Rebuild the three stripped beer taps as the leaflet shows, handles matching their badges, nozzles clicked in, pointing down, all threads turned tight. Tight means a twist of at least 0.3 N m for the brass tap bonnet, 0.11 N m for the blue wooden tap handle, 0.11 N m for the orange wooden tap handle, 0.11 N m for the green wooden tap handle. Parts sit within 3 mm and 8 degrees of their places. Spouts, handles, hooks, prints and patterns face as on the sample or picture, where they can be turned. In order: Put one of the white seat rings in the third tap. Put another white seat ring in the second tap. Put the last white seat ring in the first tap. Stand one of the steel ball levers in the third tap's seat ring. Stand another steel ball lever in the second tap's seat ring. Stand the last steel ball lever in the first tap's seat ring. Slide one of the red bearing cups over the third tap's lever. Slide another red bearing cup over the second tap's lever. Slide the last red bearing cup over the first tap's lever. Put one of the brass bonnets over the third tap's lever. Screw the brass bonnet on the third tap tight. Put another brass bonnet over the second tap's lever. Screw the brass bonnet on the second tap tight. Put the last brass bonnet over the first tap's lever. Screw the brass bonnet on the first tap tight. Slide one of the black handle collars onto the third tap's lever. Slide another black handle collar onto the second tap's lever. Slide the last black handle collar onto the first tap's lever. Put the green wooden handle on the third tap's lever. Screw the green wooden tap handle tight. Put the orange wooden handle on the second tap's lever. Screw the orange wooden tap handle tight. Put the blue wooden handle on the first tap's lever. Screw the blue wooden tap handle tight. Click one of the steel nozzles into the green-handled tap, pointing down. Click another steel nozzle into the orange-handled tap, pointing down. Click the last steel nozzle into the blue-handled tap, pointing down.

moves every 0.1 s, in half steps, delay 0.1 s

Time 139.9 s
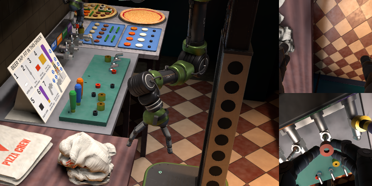C530 R425701780501600501545499590017t500483645i512517646m488517646e509642756 L521721545488598485599510487126t500575645i512426647m488426647e564674623

R502540499501500502500
R504540499
R504536499
R504532499
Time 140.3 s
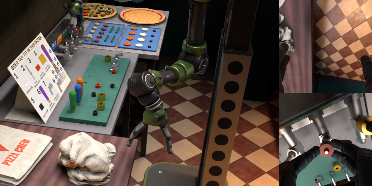C530 R425708780501600501544499590017t500483645i512517646m488517646e509641756 L521721545488598485599510487126t500575645i512426647m488426647e564674623

R502526499
R502520499
R502514499
R502508499
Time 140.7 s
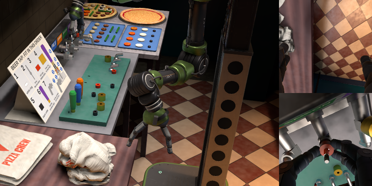C530 R425713780501600501545499590017t500483645i512517646m488517646e508640756 L521721545488598485599510487126t500575645i512426647m488426647e564674623

hold
hold
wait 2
Rt500503499i500498499m500498499
Rt500499500i500499500m500499500
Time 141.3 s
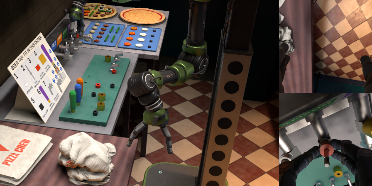C530 R425714780501600501545499590017t500483645i512517646m488517646e508640757 L521721545488598485599510487126t500575645i512426647m488426647e564674623

Rt500498500i500502500m500502500
Rt500497500i500503500m500503500
Rt500496500i500504500m500505500
Rt500493500i500507500m500508500
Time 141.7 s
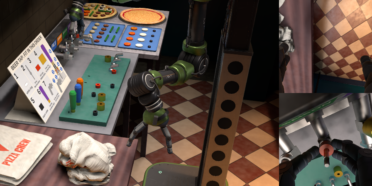C530 R425714780501600501545499590023t500480645i512520646m488520646e508640757 L521721545488598485599510487126t500575645i512426647m488426647e564674623

R502496499m500506500
Rt500495500
hold
hold
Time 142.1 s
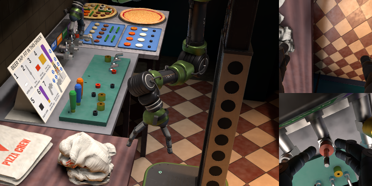C530 R425714780501600501545499590035t500473645i512525646m488525646e508640757 L521721545488598485599510487126t500575645i512426647m488426647e564674623

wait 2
R510498497
R522496495
R542500486
R560500472
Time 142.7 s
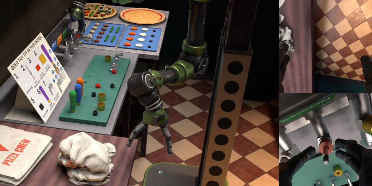C530 R427713779500600501544499590035t500473645i512525646m488525646e511644755 L521721545488598485599510487126t500575645i512426647m488426647e564674623

R575506446
R576510418
R573516394
R564518380
